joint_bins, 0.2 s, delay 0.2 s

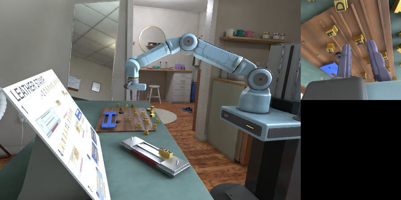R joints 30 61 17 60 -37 72 73, 677 -258 82, -1 0 -100, -96 29 1, 25. Torso joints 525. Base. Camera 843 825 312, -24 -95 -21, -97 24 4

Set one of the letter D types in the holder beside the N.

130 136 126 120 129 127 127 88 128 128 128 128
